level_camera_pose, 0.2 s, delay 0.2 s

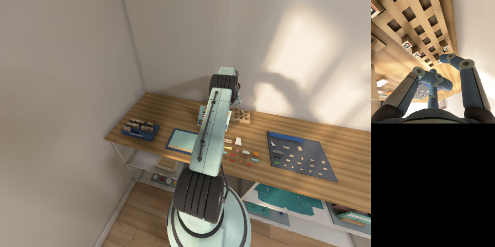R 352 614 796, 36 93 6, 89 -36 29, 35, tips 0 29 102, 21 12 147, -21 12 146. Base. Head -73 46. Camera 728, 0 72 70, 100 0 0
R588653449536593506589464529035t500500500i500500500m500500500 B500500500 E500500

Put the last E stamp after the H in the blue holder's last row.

R604653446542591504590458510035t500500499i500500501
